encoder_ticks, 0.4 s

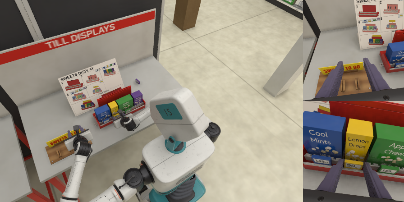R joints 88 -4 -100 90 -142 86 100, 555 93 909, 77 0 -64, 0 -100 1, 51. L joints 87 96 -65 134 -111 63 44, 478 380 1087, 82 0 -58, 0 -100 0, 51. Torso joints 320. Base. Camera -207 366 2108, 50 -36 -79, -54 -84 5
3049,2006,905,3071,433,3032,3187,51,3037,3145,1304,3577,789,2763,2554,51,320,0,0,2048

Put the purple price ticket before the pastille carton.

3092,2046,956,3170,493,3132,3220,64,3037,3144,1305,3577,789,2765,2554,51,320,0,0,2048
